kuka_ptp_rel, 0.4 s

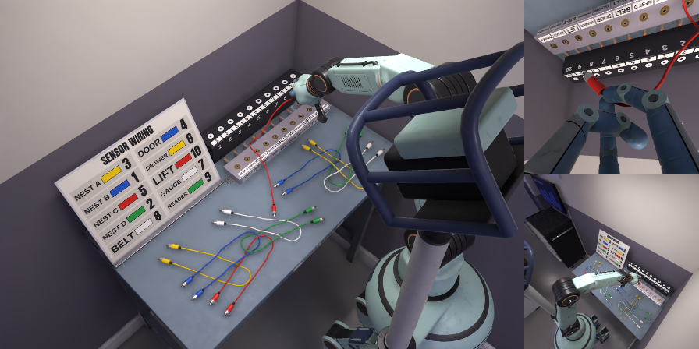R joints 13 9 111 -7 18 -47, 544 -137 254, 55 -19 -81, 66 69 29, 13, tips 0 28 101, 7 -6 139, -5 -4 140. Torso joints 287. Base. Camera -89 673 1240, 41 -43 -80, -72 -70 0

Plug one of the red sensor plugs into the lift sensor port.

PTP_REL {A1 8.82, A2 9.12, A3 -3.56, A4 58.91, A5 -2.61, A6 -48.63}
GRIP(17.1)
